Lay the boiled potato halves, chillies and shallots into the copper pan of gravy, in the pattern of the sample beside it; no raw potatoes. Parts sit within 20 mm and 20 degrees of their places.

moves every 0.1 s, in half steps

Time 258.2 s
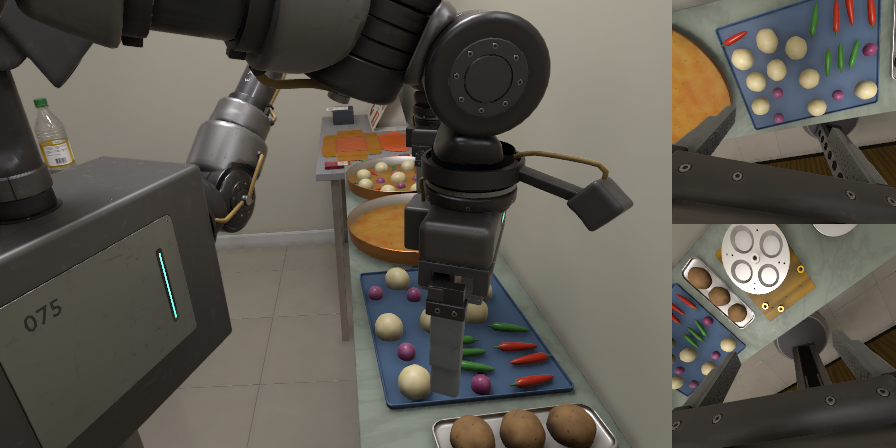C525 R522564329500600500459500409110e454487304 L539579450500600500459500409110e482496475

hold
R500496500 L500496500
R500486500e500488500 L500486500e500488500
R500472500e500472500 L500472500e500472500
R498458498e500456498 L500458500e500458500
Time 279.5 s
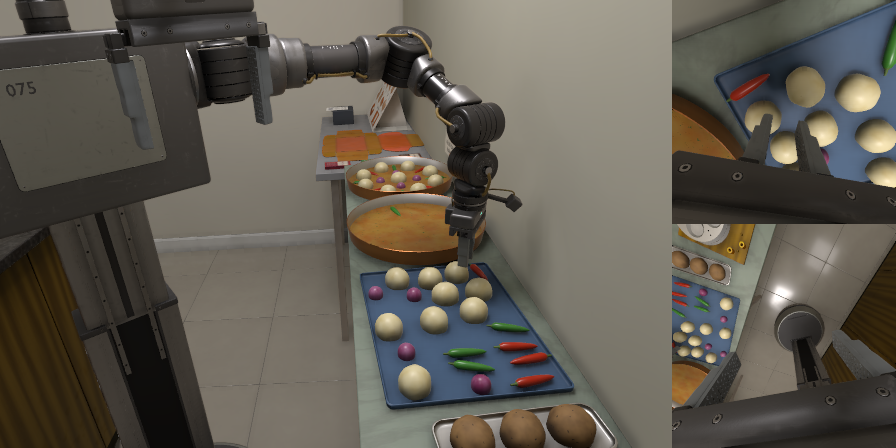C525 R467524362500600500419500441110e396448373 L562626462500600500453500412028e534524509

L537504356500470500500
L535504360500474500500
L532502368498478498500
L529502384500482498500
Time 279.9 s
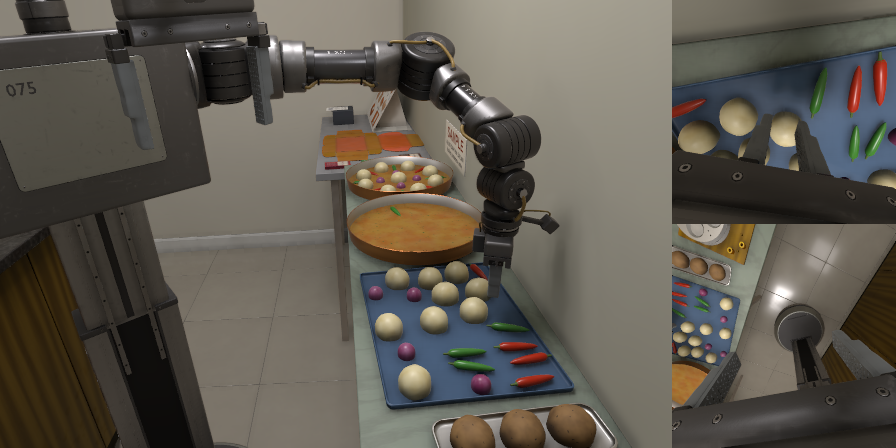C525 R467524362500600500419500441110e396448373 L568627438499600500467500406028e540526482

L522500413500488498500e504504406
L514498443500494500500
L508498472
hold
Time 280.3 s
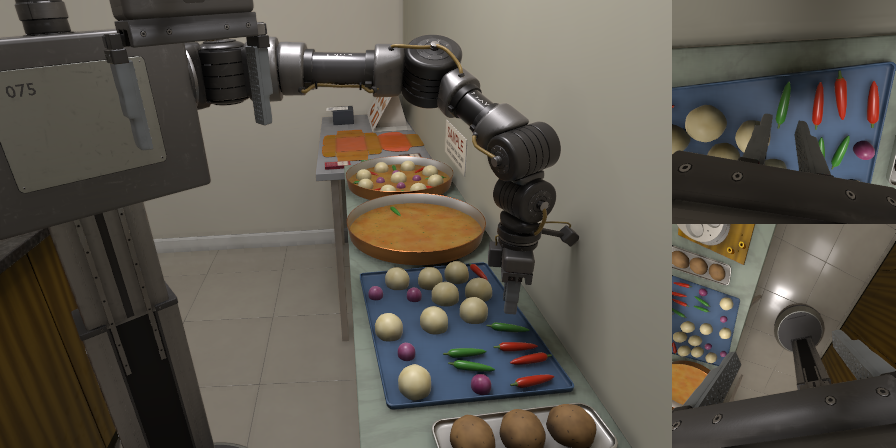C525 R467524361500600500419500441110e396448374 L571627425499600500472500404028e540527468

hold
hold
hold
hold
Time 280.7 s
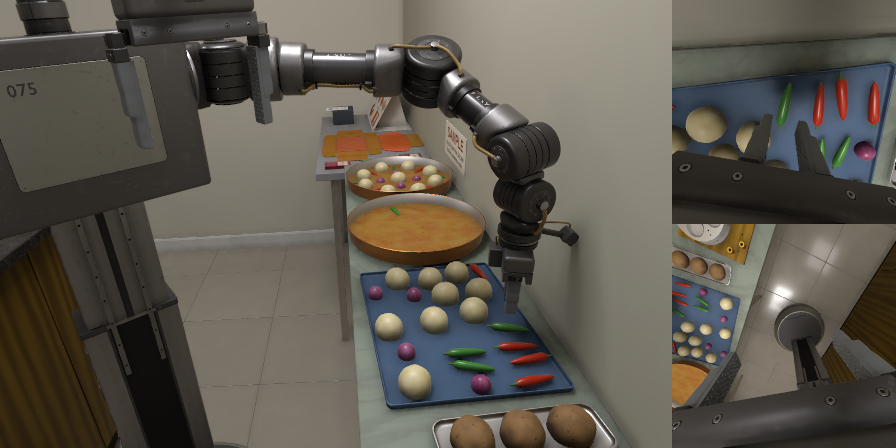C525 R467524362500600500419500441110e396448374 L571627425500600500472500404028e540527468

L498510500500498500500
L496524502498496498500
L496542502
L498550502
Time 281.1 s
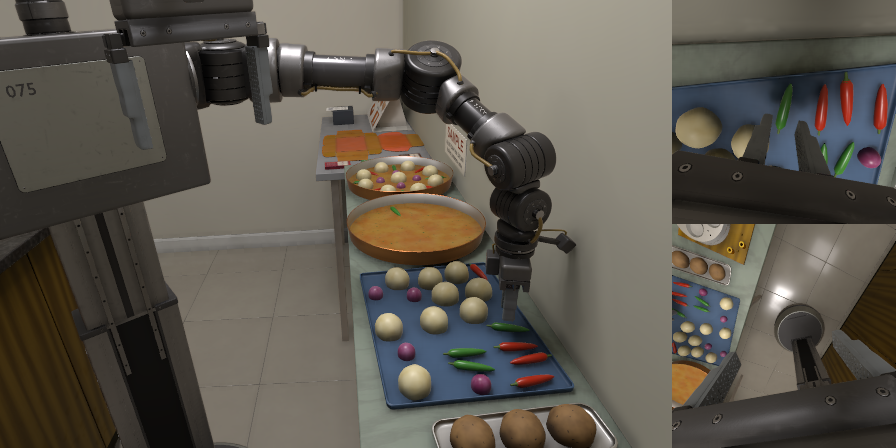C525 R467524362500600500419500441110e396448373 L571633425500600500474500403028e540530468

L500550500
L500540500500500500497
L498526498500500500496
L500516500
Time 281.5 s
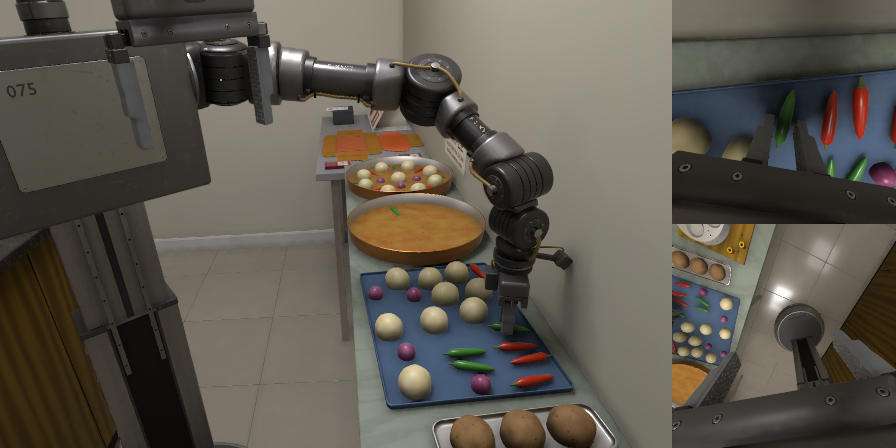C525 R467524361500600500419500441110e396448373 L571640425500600500474500403024e539535466

L498506500500500500497
hold
L500498500500500500497
L500500500
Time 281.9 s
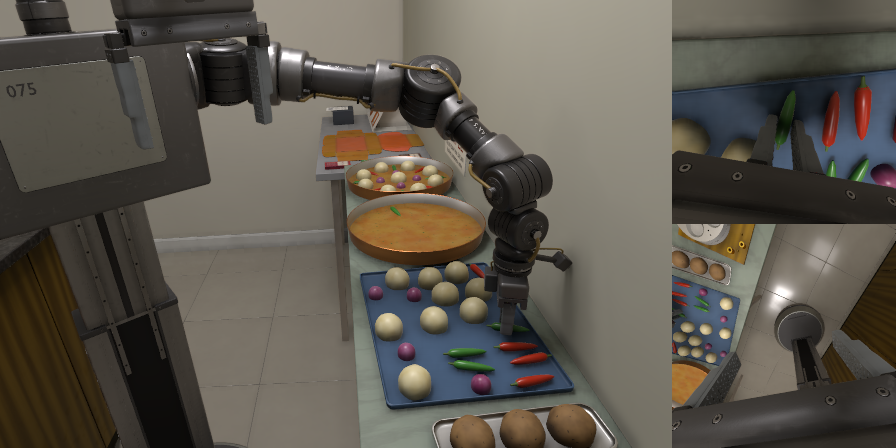C525 R467524362500600500419500441110e396448373 L571641425500600500474500403018e539536465

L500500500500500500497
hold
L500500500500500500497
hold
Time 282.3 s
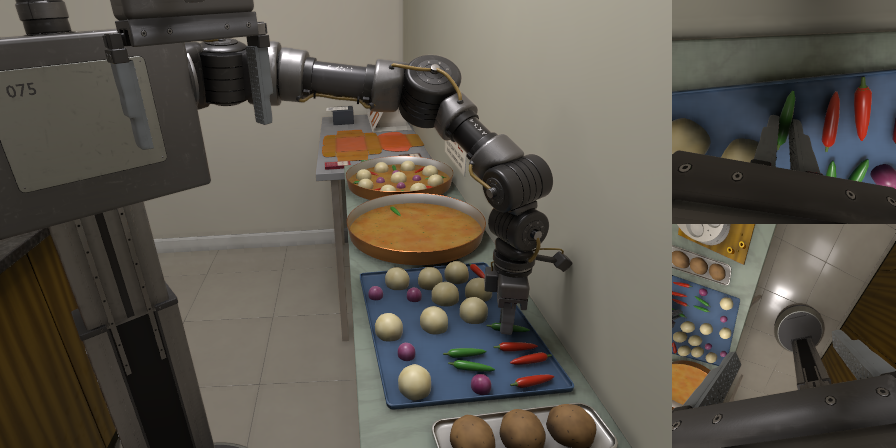C525 R467524362500600500419500441110e396448373 L571641425500600500474500403014e539536465

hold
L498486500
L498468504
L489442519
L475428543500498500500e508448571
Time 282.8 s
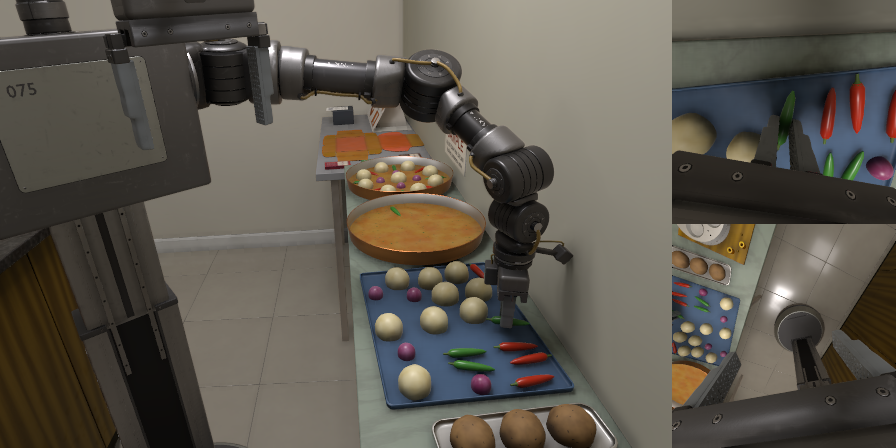C525 R467524361500600500419500441110e396448373 L570636426500600500474500403014e540532469

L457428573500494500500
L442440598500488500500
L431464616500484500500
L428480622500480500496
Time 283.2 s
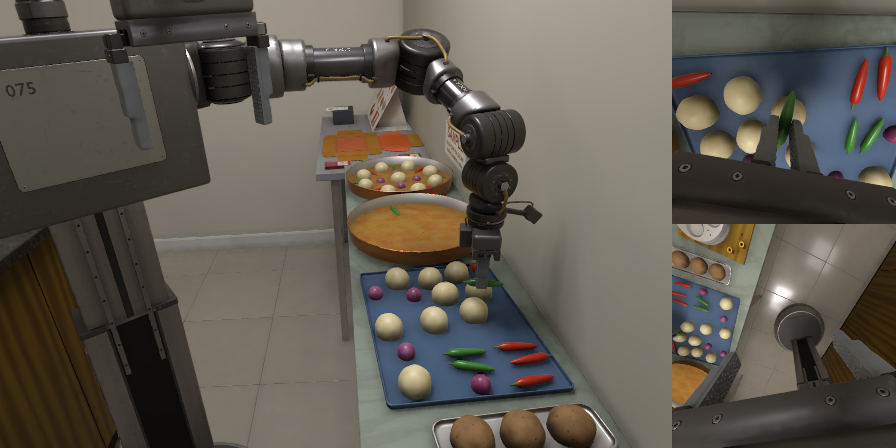C525 R467524362500600500419500441110e396448373 L561624443501600500480500402014e539525492

L426494626500478502509
L428498624500476502500
L426500624500474502500
L426500622500474500497
